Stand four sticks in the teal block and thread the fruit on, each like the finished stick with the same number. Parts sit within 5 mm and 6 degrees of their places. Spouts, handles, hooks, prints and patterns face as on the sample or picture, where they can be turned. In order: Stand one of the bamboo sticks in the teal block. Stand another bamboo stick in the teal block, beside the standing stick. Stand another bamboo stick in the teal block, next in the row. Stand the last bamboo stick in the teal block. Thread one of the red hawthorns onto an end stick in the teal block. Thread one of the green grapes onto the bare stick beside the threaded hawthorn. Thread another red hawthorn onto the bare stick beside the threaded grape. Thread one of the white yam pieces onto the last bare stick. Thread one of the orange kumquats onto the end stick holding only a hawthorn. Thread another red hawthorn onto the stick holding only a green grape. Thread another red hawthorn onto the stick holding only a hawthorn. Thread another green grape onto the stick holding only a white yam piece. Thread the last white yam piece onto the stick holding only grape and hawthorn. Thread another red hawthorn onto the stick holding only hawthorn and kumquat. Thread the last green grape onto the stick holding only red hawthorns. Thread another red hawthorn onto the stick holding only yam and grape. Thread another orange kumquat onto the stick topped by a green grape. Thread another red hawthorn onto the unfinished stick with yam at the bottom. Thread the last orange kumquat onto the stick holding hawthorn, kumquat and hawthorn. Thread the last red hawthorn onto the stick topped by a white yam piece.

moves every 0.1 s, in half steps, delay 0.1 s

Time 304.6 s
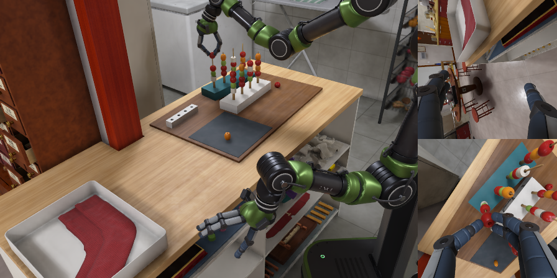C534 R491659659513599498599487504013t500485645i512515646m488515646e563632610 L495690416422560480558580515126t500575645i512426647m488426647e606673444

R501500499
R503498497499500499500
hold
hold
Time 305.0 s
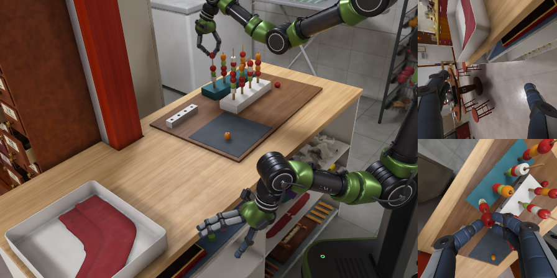C534 R491659659516599494599485504013t500485645i512515646m488514646e562631611 L495690416422560480558580515126t500575645i512426647m488426647e606673444

hold
R501502499497500497500
R501506499494500494500
R500510500493500493500
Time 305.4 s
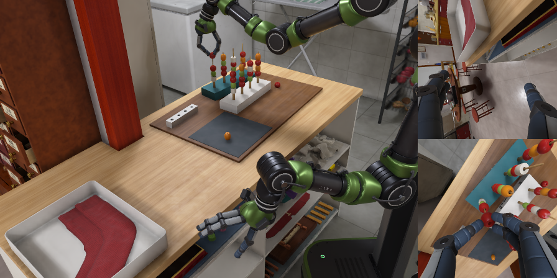C534 R491659659516599494599484504013t500485645i512515646m488514646e562630611 L495690416422560480558580515126t500575645i512426647m488426647e606673444

R501512501493500493500
R501514501
R503518500
hold
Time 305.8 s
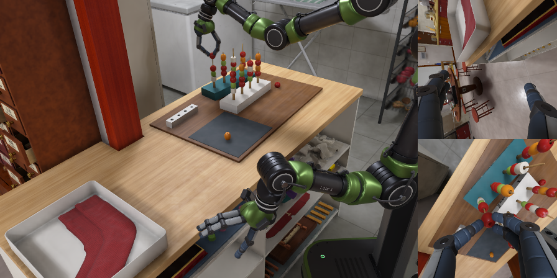C534 R491659659520598491598481505013t500485644i512516646m488515646e560627612 L495690415422560480558580515126t500575645i512426647m488426647e606673444

hold
hold
hold
R503516500
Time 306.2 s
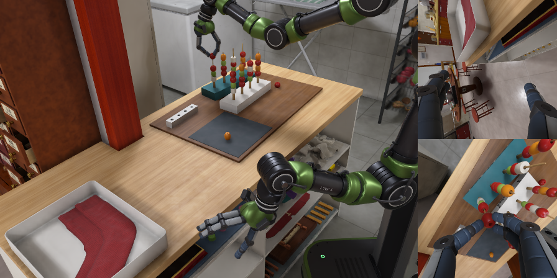C534 R491660659520598490598480505013t500486644i512516646m488515646e560627612 L495690415422560480558580515126t500575645i512426647m488426647e606673444

R503518500
R504522499
R504522499
hold
